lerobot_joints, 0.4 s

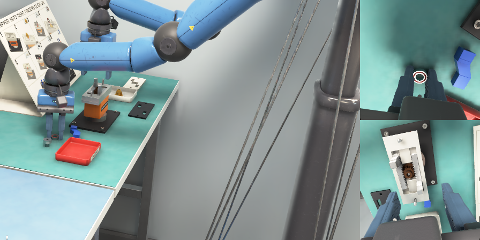R joints -21 30 77 0 -106 -69, 573 -25 1004, 0 0 -100, 100 0 0, 65. L joints -5 35 44 0 -79 -65, 622 164 874, 0 0 -100, -94 -33 0, 20. Torso joints 805. Base. Camera 120 1462 1541, 11 -91 -39, -98 -17 12
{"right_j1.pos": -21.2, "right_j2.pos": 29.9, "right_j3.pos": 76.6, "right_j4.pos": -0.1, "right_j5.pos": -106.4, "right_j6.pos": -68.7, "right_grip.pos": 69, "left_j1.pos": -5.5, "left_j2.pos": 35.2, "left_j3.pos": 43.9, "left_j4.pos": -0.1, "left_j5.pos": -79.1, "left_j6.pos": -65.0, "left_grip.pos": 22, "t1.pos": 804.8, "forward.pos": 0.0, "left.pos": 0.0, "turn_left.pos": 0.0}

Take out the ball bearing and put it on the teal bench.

{"right_j1.pos": -21.1, "right_j2.pos": 30.0, "right_j3.pos": 76.5, "right_j4.pos": -0.1, "right_j5.pos": -106.3, "right_j6.pos": -68.3, "right_grip.pos": 26, "left_j1.pos": -5.5, "left_j2.pos": 35.3, "left_j3.pos": 43.7, "left_j4.pos": -0.2, "left_j5.pos": -79.1, "left_j6.pos": -65.0, "left_grip.pos": 35, "t1.pos": 804.8, "forward.pos": 0.0, "left.pos": 0.0, "turn_left.pos": 0.0}
